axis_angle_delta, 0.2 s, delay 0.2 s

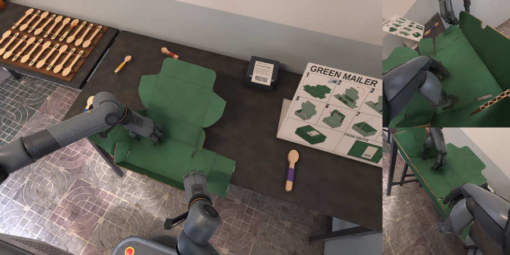R 404 -121 830, 8 4 -100, 91 41 9, 50, tips 16 13 123, 27 80 125, 6 80 124, -16 80 121. L 541 104 799, 2 -1 -100, -17 99 -1, 50, tips 16 -13 123, 27 -80 125, 6 -80 124, -16 -80 121. Base. Camera 210 -183 1659, 45 15 -88, 32 -95 0

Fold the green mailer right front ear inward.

right position: 3.6 0.9 0.1; rotation: -0.01 0.04 1.00 13.6; gripper: 5.0; thumb: 0.0 0.1 0.0; index: 0.0 0.0 0.0; middle: 0.0 0.0 0.0; ring: 0.0 0.0 0.0
left position: -0.1 0.2 -1.0; rotation: 0.51 0.78 -0.37 0.4; gripper: 4.7; thumb: 0.0 -0.3 0.1; index: 0.0 -0.1 0.0; middle: 0.0 0.0 0.0; ring: 0.0 0.0 0.0
base: 0.0 0.0 0.0
